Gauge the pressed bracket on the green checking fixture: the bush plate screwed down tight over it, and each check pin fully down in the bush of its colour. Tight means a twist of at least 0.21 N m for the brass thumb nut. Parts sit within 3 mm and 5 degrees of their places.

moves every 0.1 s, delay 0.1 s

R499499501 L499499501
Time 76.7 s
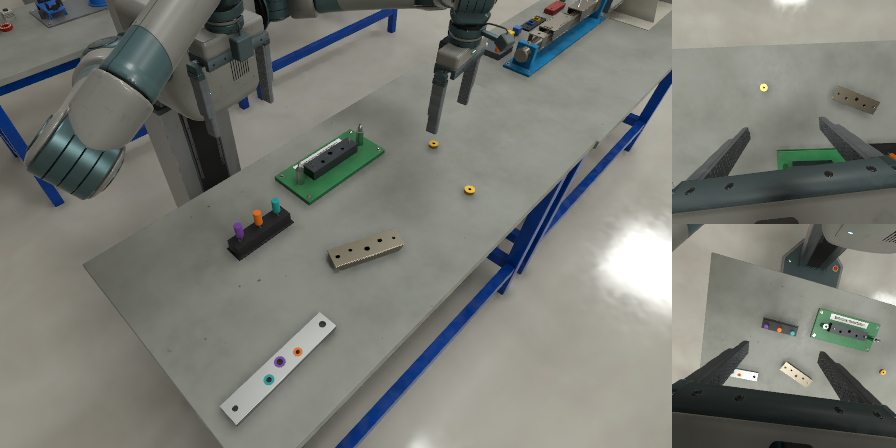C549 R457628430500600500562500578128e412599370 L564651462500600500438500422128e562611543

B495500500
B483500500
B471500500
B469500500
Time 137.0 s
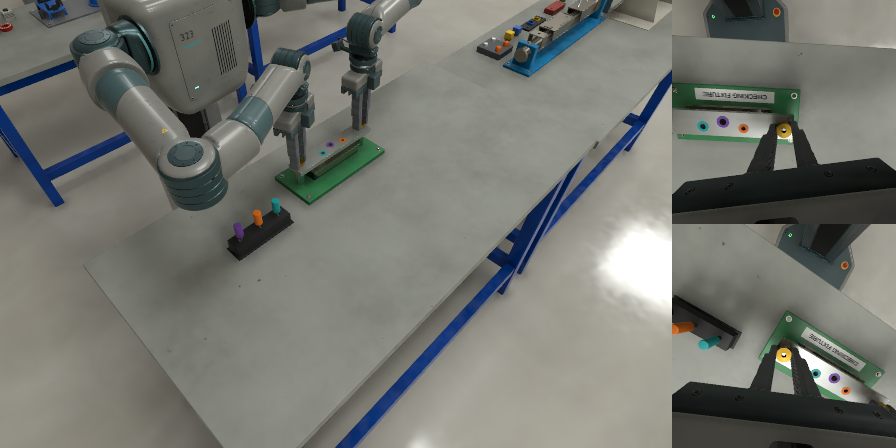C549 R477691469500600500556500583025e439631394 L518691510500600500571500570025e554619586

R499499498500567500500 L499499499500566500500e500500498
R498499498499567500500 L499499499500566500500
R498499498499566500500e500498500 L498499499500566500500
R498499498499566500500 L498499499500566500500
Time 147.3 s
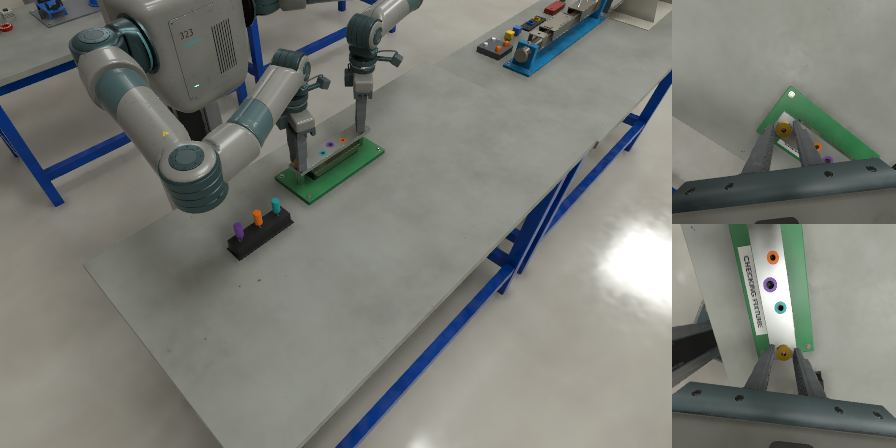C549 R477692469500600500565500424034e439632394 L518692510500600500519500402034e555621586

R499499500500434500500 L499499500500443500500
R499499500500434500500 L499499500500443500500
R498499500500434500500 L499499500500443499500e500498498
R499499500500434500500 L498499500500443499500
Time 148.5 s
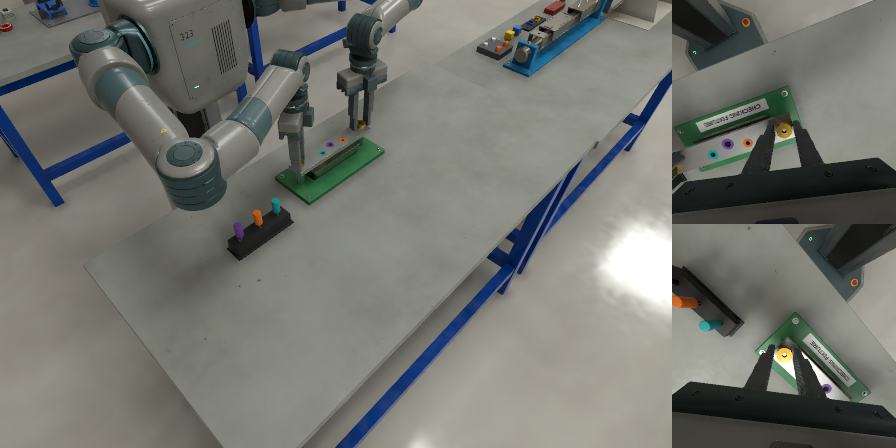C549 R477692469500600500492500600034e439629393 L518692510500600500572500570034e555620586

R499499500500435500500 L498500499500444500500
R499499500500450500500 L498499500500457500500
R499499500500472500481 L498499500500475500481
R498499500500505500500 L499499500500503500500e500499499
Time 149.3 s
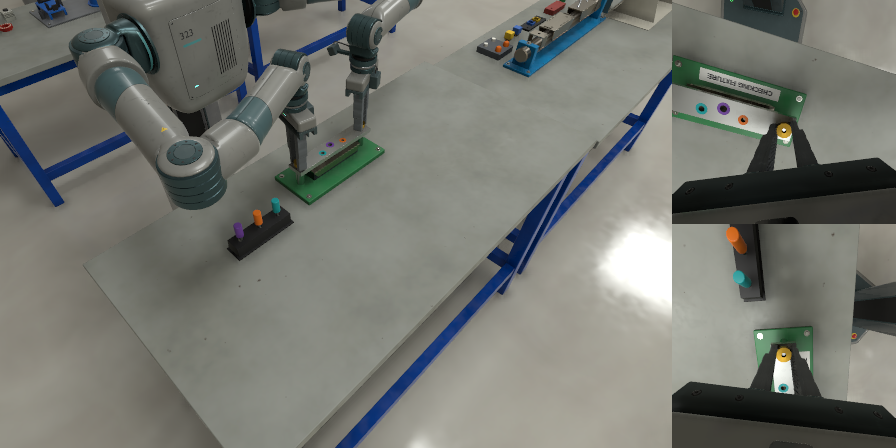C549 R477692469500600500462500592025e439630393 L518692510500600500550500587025e555620586

R499499499500560500500 L499499499500551500500
R499499499500560500500 L499499499500551499500e500498497
R499499499500561500500 L499499499500551499500
R499499499500561500500e499500499 L499499499500551500500
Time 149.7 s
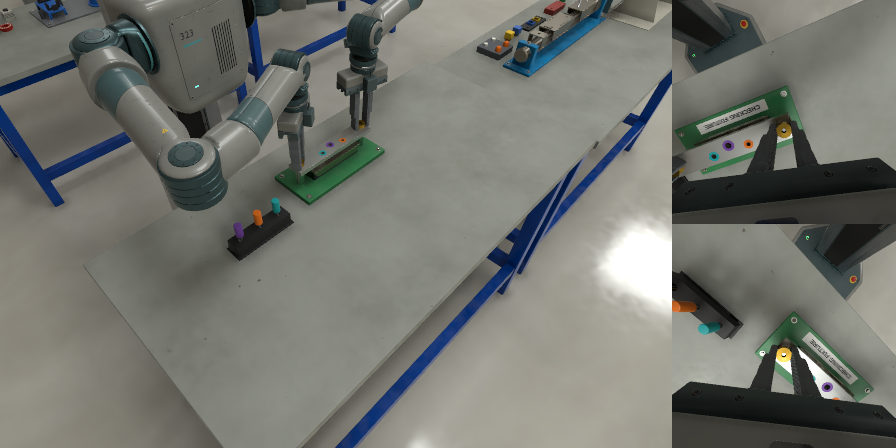C549 R477692469500600500536500593025e439631394 L518692510500600500592500539025e555620586

R499499499500561500500 L498499499500551500500
R498500498500560500500 L498499499500552500500
R498500498500560500500 L498499499500552500500
R498500498500560500500 L498499499500551500500e500499499
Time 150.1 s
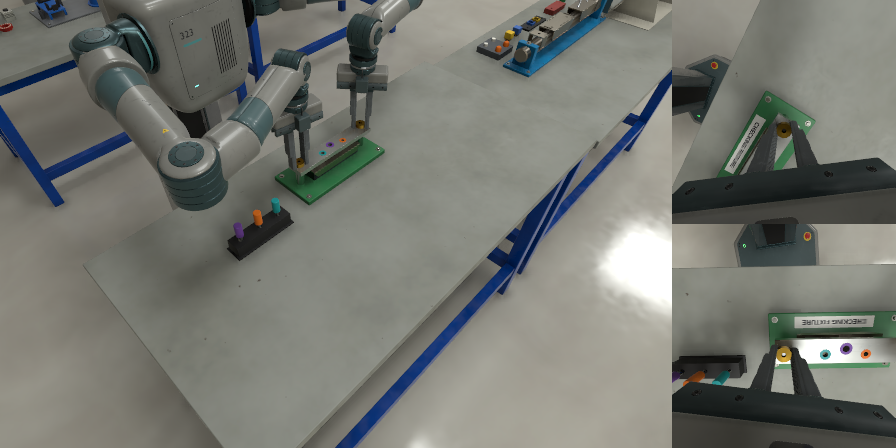C549 R477692469500600500591500542025e439631394 L518692510500600500597500475025e555621585

R498500498500561500500 L498499499500551500500
R498500498500561500500e498499498 L498499500500551500500
R497500498500561500500 L498499500500552500500
R497500498499560500500 L498499500500552500500
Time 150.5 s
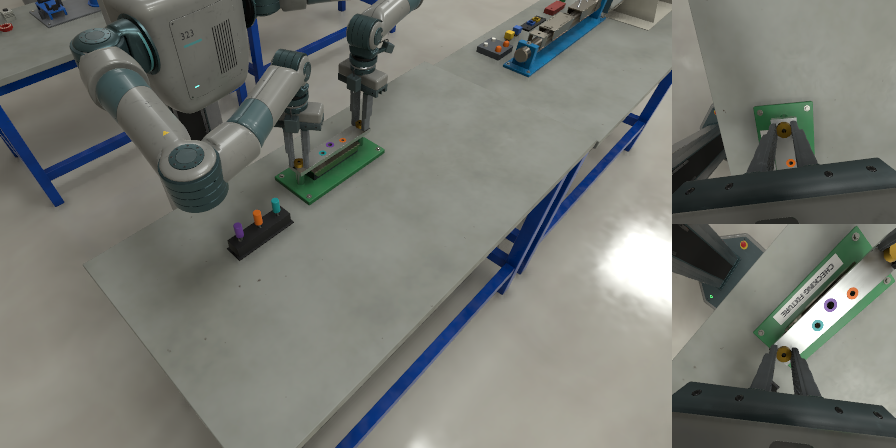C549 R477692469500600501597500477025e439632393 L518692510500600500569500427025e555621585

R497500498499559500500 L498499500500550500500
R497500498499543501500 L498499500500537500500
R497500498500523501500
hold
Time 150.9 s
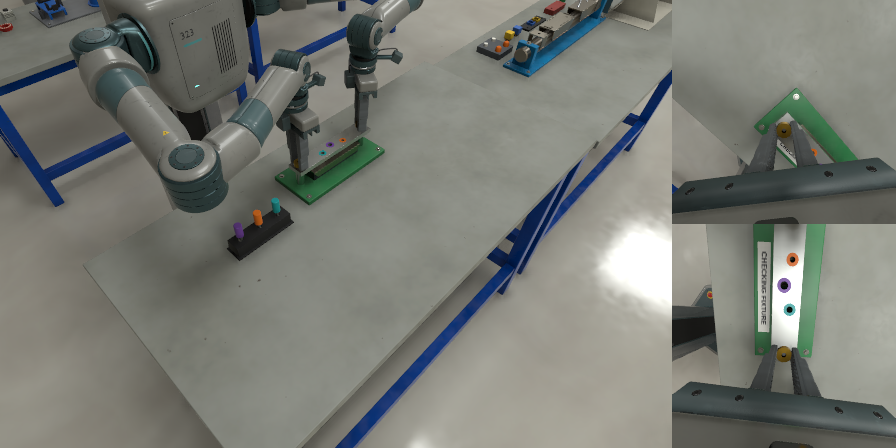C549 R477692469501600500556500417025e439632394 L518692510500600500512500401025e555621585

L498499499500501500500
hold
R496500498499500500500 L498499500500501500500
R496500498499508500500 L498499500500509500500e500497501
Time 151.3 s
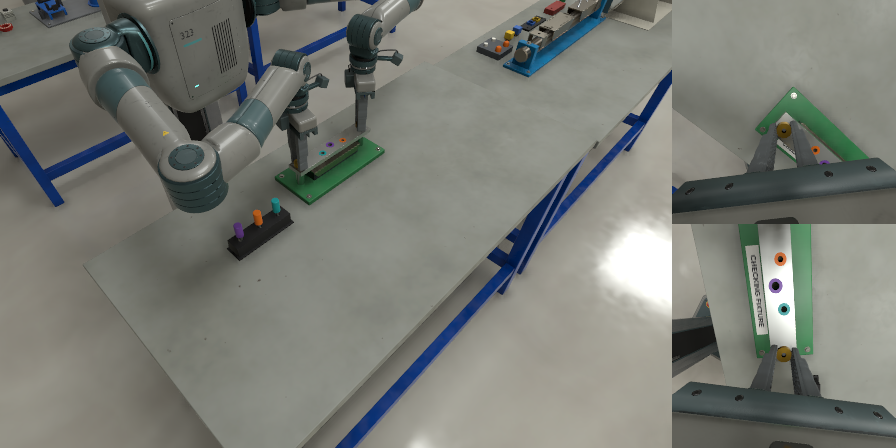C549 R477692469501600500553500415025e439632393 L518692510500600500510500400025e555621585

R496500498500519501500 L498499500500519500500
R496499498500527501500 L498499500500527500500
R496499498500530501500 L498499500500530500500
R496499499500531501500 L498499500500531500500
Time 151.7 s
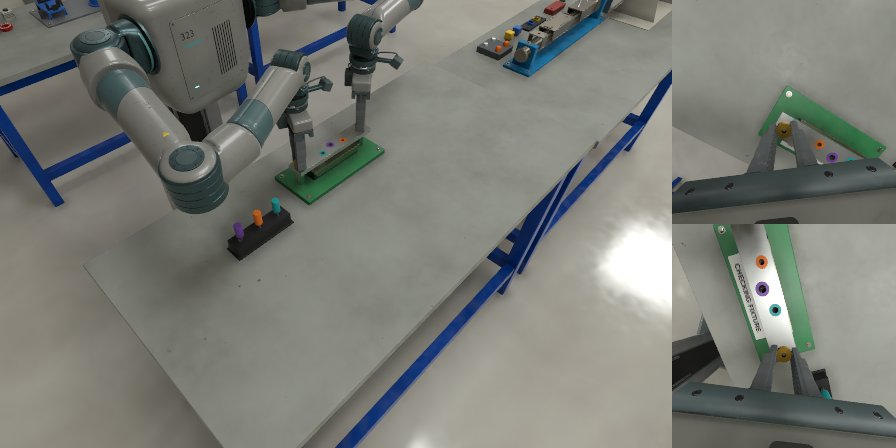C549 R478692469501600500532500405025e439632393 L518692510500600500486500401025e555621585

R496499499500531501500 L498499500500531500500
R496499499500531501500 L498499500500531500500
R496499499500531501500 L498499500500531500500e500500500
R496499499500531501500 L498499500500532500500
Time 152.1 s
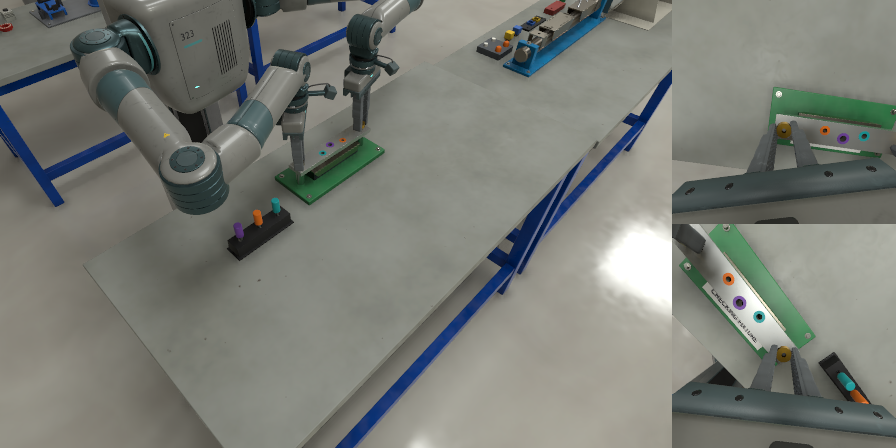C549 R478692469501600500488500401025e439633394 L518692510500600500445500416025e555621585

R496499499500531501500 L498499500500531500500
R496499499500525501500 L498499500500526500500
R496499499500519501500 L498499500500519500500
R498499500500493500500 L498499500500494500500
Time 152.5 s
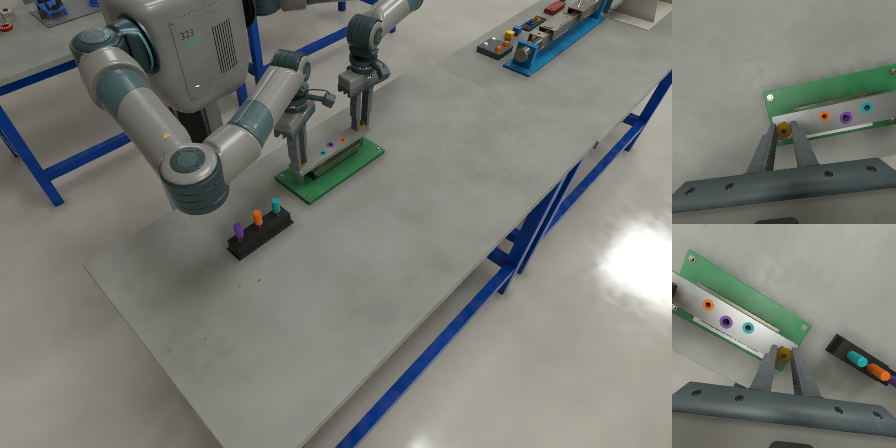C549 R477692469501600500458500409025e439633394 L518692510500600500422500438026e555622586

R499499500500488500500
hold
L499499499
hold
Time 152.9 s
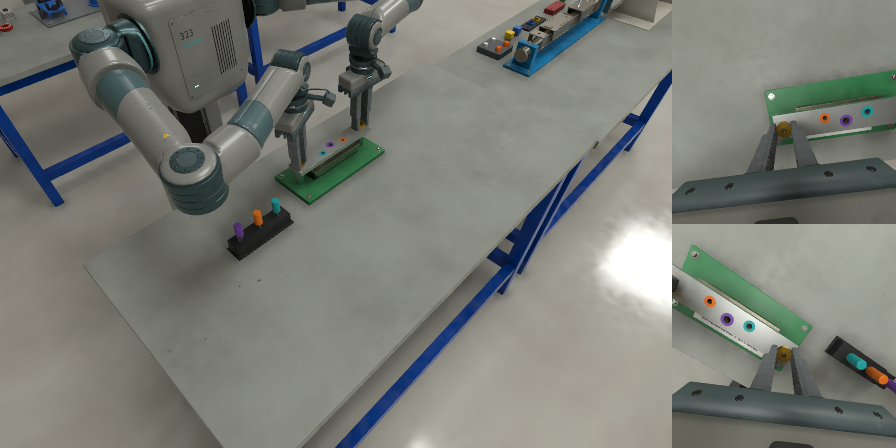C549 R477692469501600500466500406025e439633394 L518692510500600500429500430025e555622586

R499499500500507500500 L499499499500505500500
R499499500500524500500 L499499499500515500500
R499499500500533500500 L499499499500520500500
R498499500500525499500 L498499500500516500500
R498499500500513499500 L498499500
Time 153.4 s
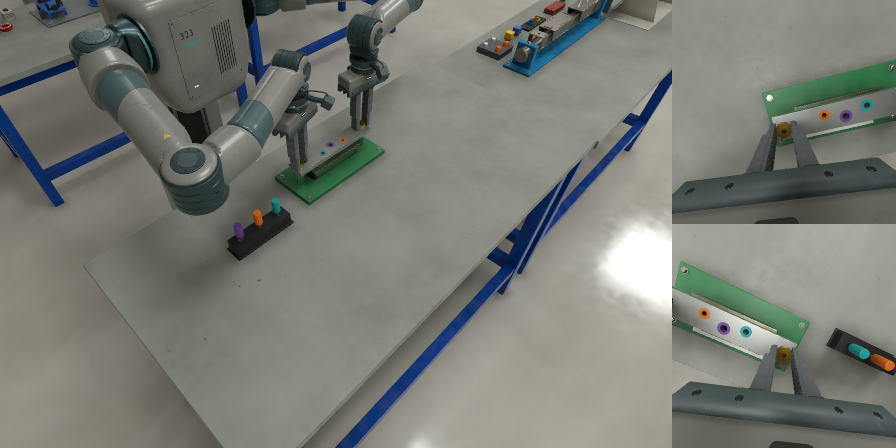C549 R478692469500600500444500417026e439634394 L518692509500600500419500441026e555622586

hold
hold
hold
R499499500500501500515 L498499500500502499514
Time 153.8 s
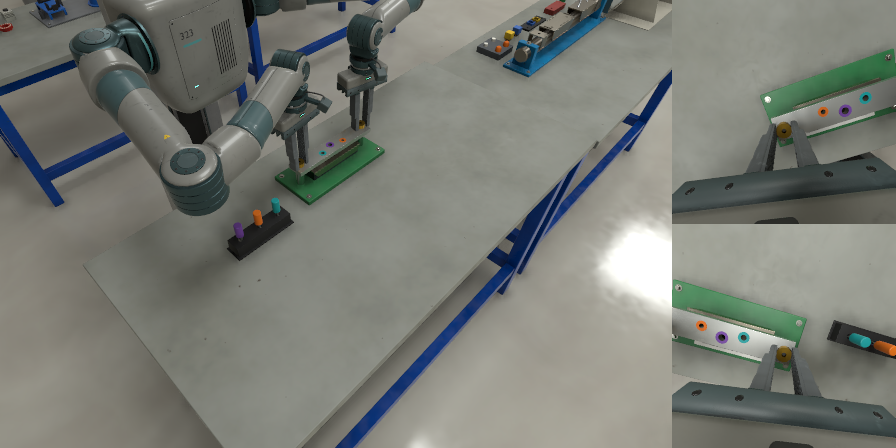C549 R477692469501600500440500420026e439634394 L518692510500600500418500443026e555622586

R499499500500501500514
L498499500500501500500
L499499500
R499495500 L499495500
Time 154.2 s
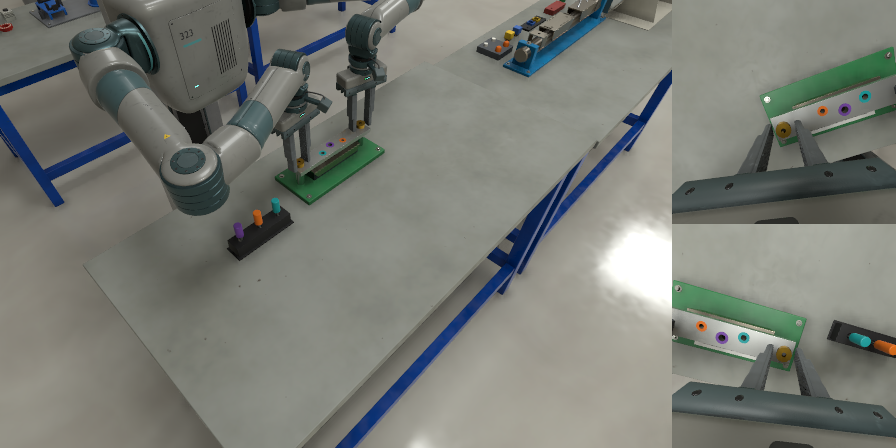C549 R477692469501600500439500421040e439634394 L518692510500600500417500444040e555622585

R498486499 L499486500e500488501
R495477494 L502473502500498499500e499481503
R487474482 L507461508500495499500
R480476468 L515457517500491500500
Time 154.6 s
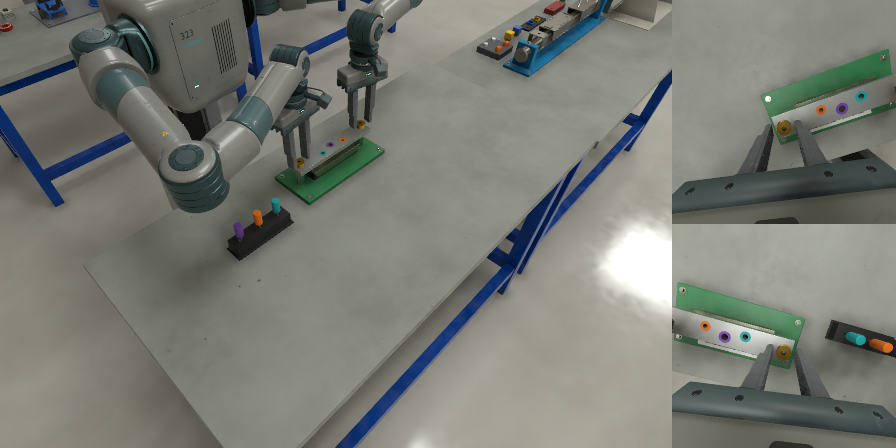C549 R477687468501600499439500421040e437629392 L518686510500600500418500443040e554617587

R472482454 L526462528500489500500
R467489446 L535471537500488500500
R465495441500500501500 L542482543500488500500
R464498441 L543490546501489500500e482504553
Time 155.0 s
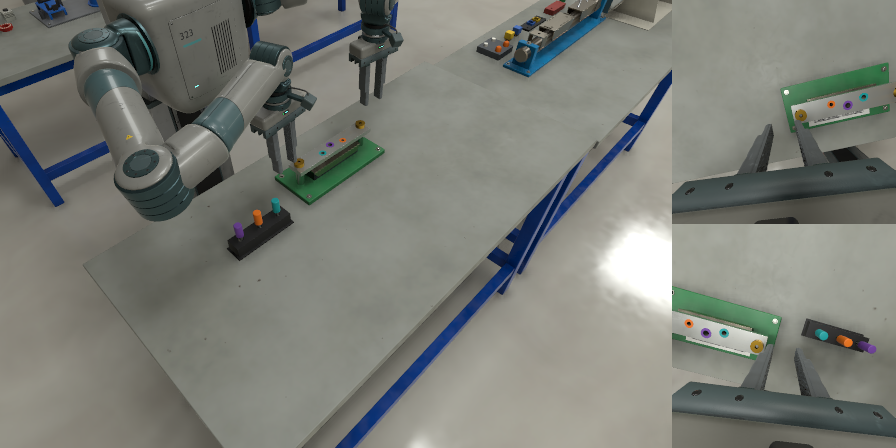C549 R467681451502600500439501421040e417627380 L529673520500600499426500433040e550614605

R464500440 L542496544501489500500e481504549
R465501442e427499481 L536498538501491499500
R468503446 L526499528501494499500
R472505453 L516499517
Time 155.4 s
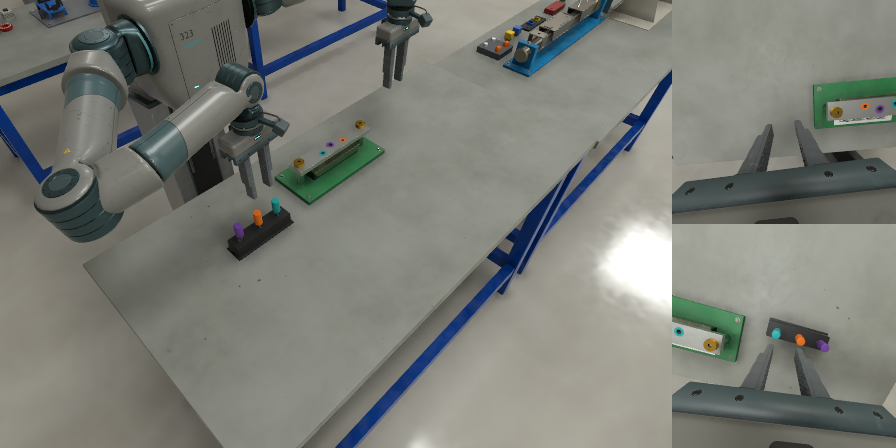C549 R455681430501600500439501421040e390627372 L543672536500600500435499424040e543615621

R477509462 L508500508
R484510473
R490511484
R494510492
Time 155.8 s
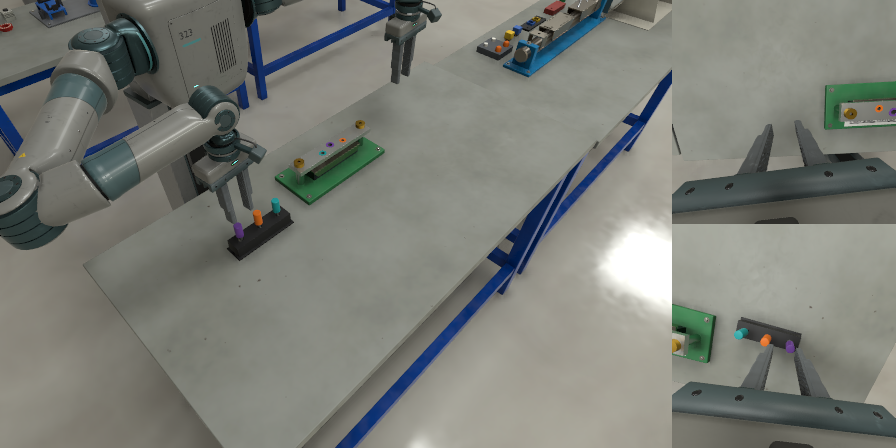C549 R447684416501600500439501421040e375630371 L547672539500600500436500423040e542615623

R497507497
hold
R499501500
hold
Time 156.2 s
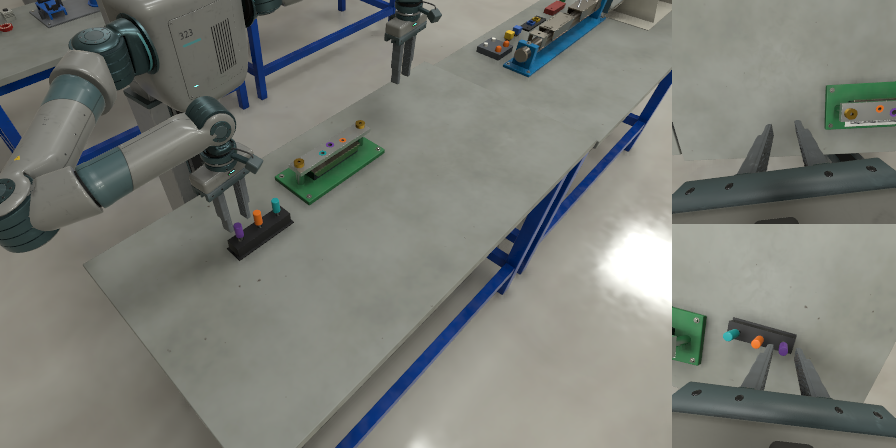C549 R446687415500600500439500421040e374631371 L547672539500600500436501423040e542615623

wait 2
R498509502
R497519503
R497525503
R498523502
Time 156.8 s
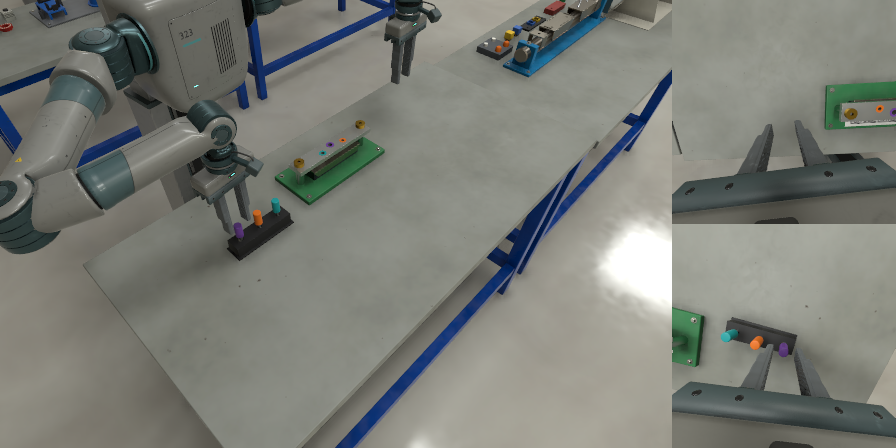C549 R446691416500600500439500421040e374634371 L547672539500600500436501423040e542615622

R499515501
hold
hold
R499499500500500500469
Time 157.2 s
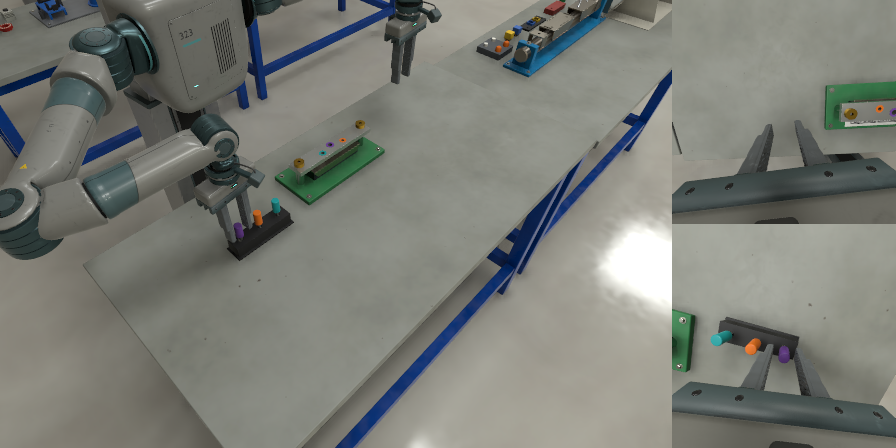C549 R446697416500600500439500421040e374636372 L547672538500600501436501423040e542615622

hold
hold
hold
hold
hold
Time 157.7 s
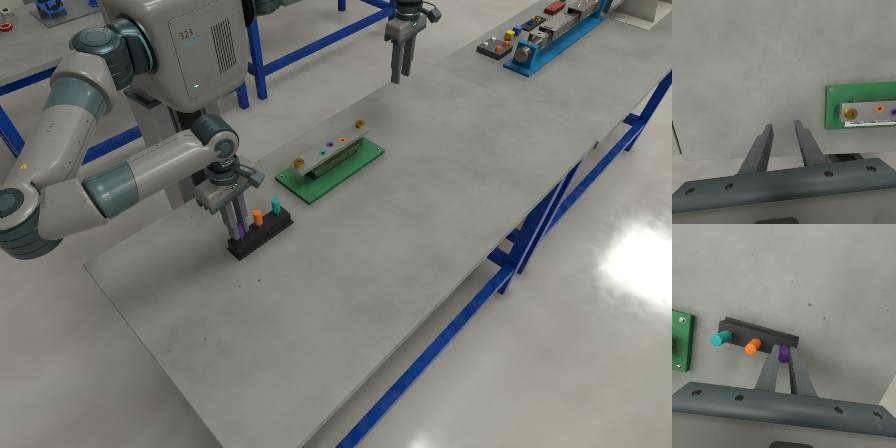C549 R446696416500600500439500421018e373636372 L547672539500600500436501423040e542615622

R499488500
R499477500
R499465501
R499460502e504477498
R501457504
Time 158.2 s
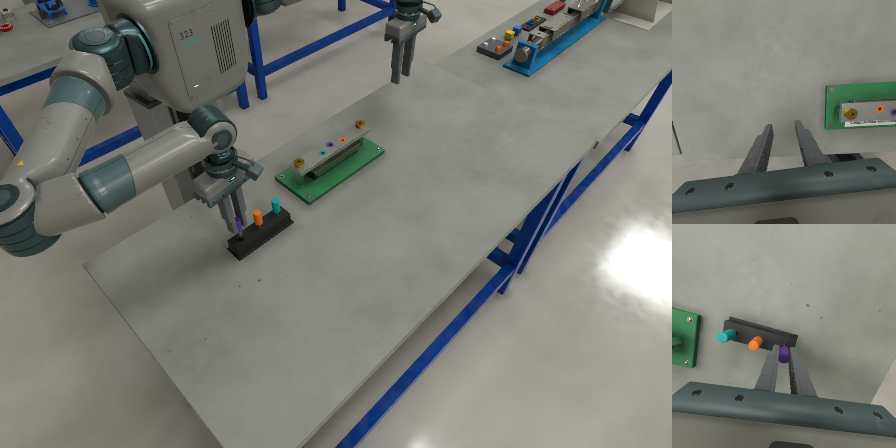C549 R446688416501600500439500421018e374630371 L547672538500600501436501423040e542615622

R506458510
R516465525
R527472541
R536482554
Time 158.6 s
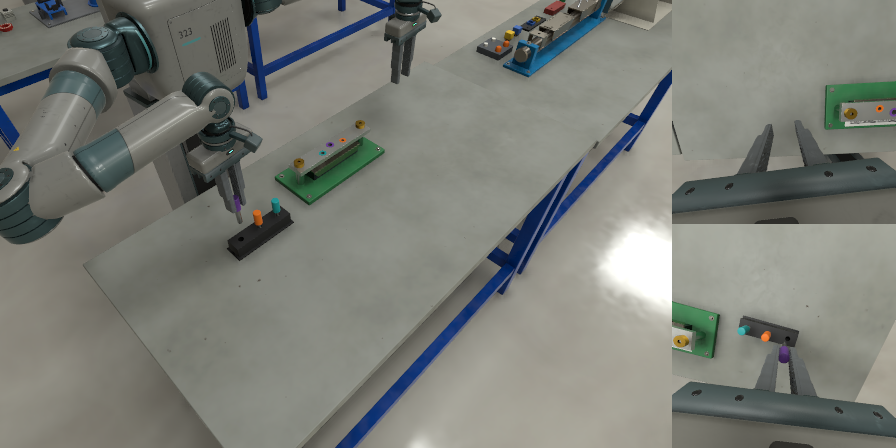C549 R449674421501600500439500421018e386623372 L546672538500600501436501423040e542615623

R540489560e579488517
R541495562e580490524 L499499501
R541497562e577492529
R541499562e574493534
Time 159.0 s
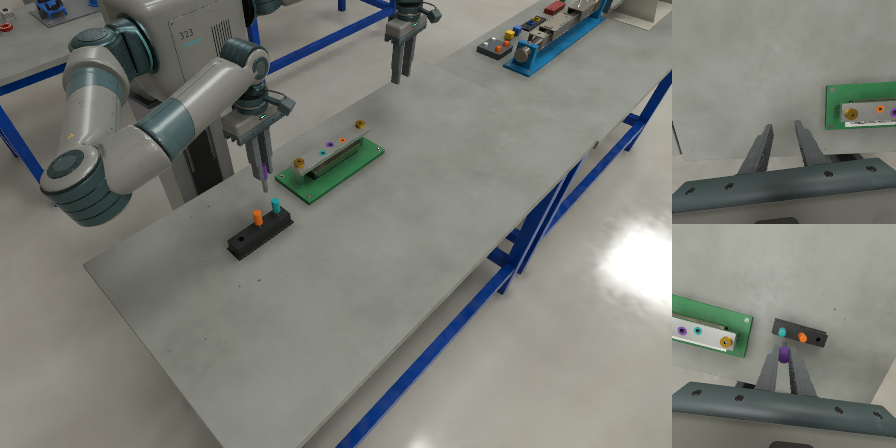C549 R464670442500600499439499421018e416619380 L547672539500600501436501423040e542615623

R541499562e571496539
R541500562e566496542
R541500561
R540501560
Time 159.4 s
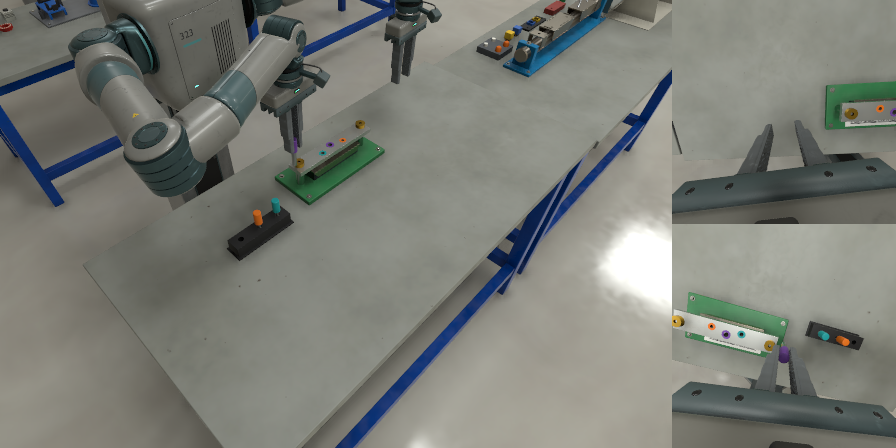C549 R480671465499600499439499421018e441616395 L547672539500600501436501423040e542615622

R538503556
R531506548
R525508537
R516510525
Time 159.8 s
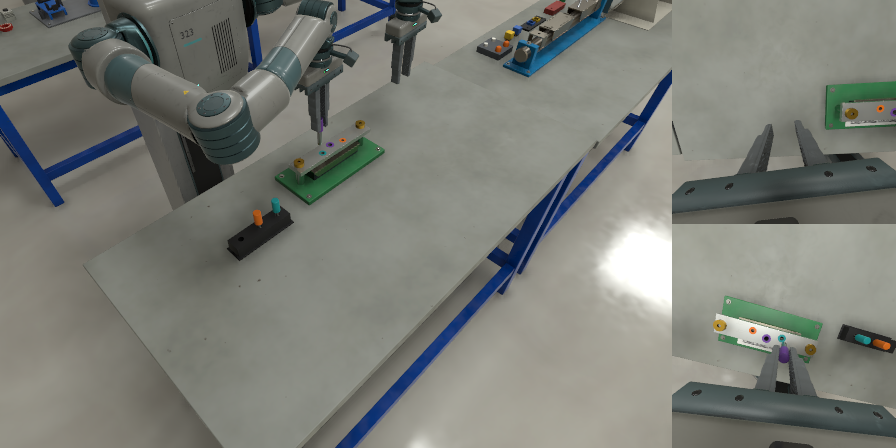C549 R493672485499600499439499421018e457616411 L547672539500600500436500423040e543615622

R509511514
R504509506
R501506502
hold
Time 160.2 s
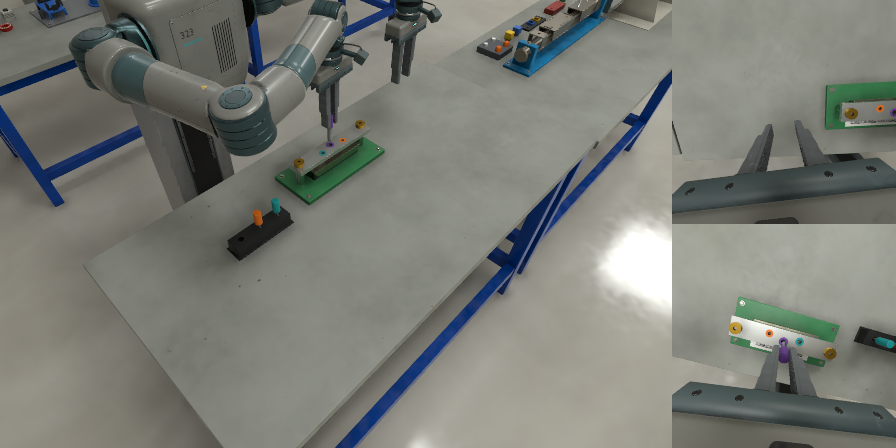C549 R497676490500600500439500421018e460618415 L547672539500600500436501423040e543615622

hold
hold
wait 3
R498500499
R498503499
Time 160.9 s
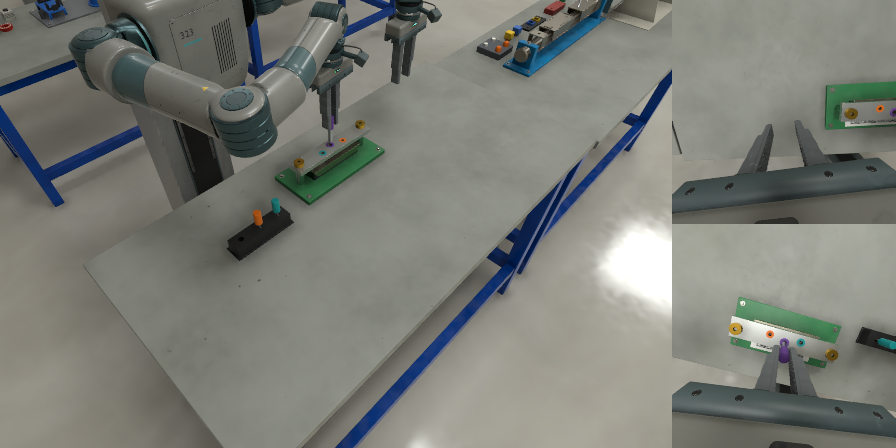C549 R497677490500600500439500421018e460619415 L547672539500600500436500423040e543615622

R498505499
R498505500
R498505500
R498505500
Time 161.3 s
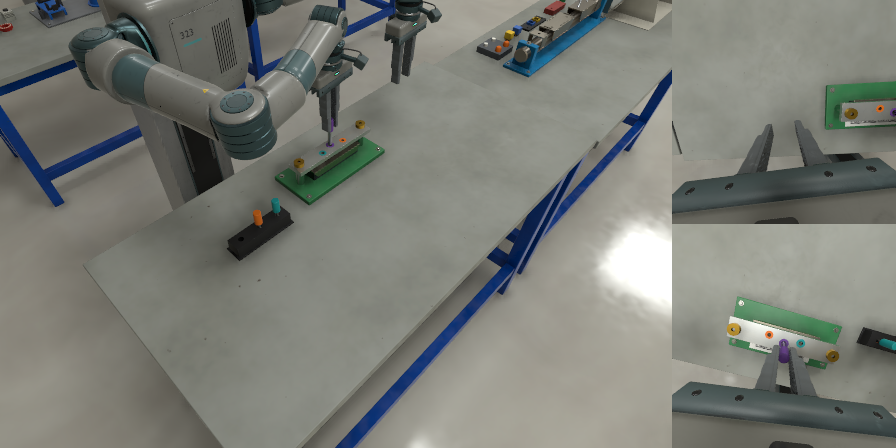C549 R497679490500600500439500421018e460620414 L547672539500600500436500423040e543615622

R498506500
R499506500
R499506500
R499505500
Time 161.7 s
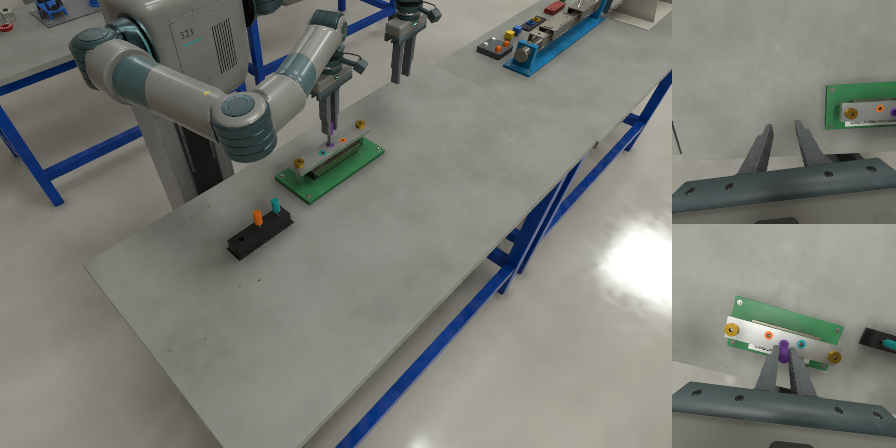C549 R497681490500600500439500421018e460622414 L547672539500600500436500423040e543615622

R499505500
R498505500
R498505500
R498506499
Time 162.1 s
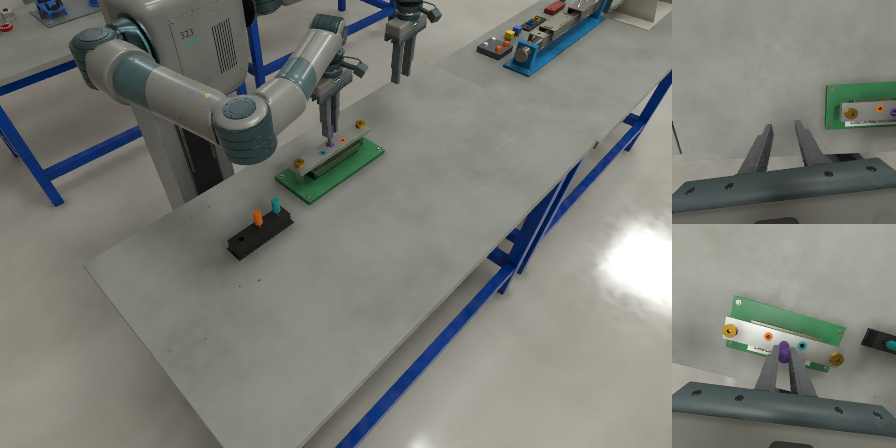C549 R497684490500600500439500421018e460623414 L547672539500600500436500423040e543615622

R499506499
R499506500
R499505500
R499505500
